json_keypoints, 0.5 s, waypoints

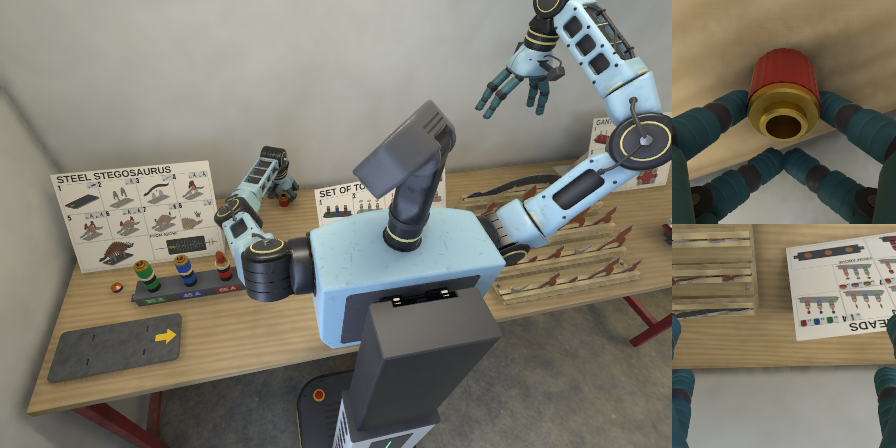R 328 -343 532, 0 0 -100, 0 100 0, 112, tips 19 -66 131, 19 66 131, -19 66 131, -19 -66 131. L 656 165 34, 26 -15 -96, 50 87 0, 31, tips 18 23 130, 19 -24 131, -19 -7 126, -19 7 126. Base. Camera -313 217 922, 66 -17 -74, -20 -98 5
{"right": {"points": [328.1, -342.9, 651.9, 327.9, -408.5, 531.8, 327.8, -276.8, 531.9], "thumb": [18.6, -65.9, 131.1], "index": [18.6, 65.7, 131.2], "middle": [-18.6, 65.7, 131.2], "ring": [-18.6, -65.7, 131.2]}, "left": {"points": [625.3, 182.6, 149.1, 668.7, 187.3, 34.5, 643.3, 142.9, 34.4], "thumb": [18.3, 23.1, 130.4], "index": [18.6, -24.2, 130.6], "middle": [-18.6, -6.7, 125.9], "ring": [-18.6, 6.8, 125.8]}, "base": [0.0, 0.0, 0.000]}

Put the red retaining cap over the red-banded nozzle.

{"right": {"points": [328.3, -342.9, 651.8, 328.0, -408.6, 531.7, 327.9, -276.9, 531.8]}, "left": {"points": [605.1, 195.2, 231.0, 644.8, 193.5, 116.3, 626.8, 162.1, 116.2], "thumb": [18.3, 9.6, 126.6], "index": [18.6, -3.2, 123.6], "middle": [-18.6, -4.6, 124.5], "ring": [-18.6, 4.2, 124.8]}}
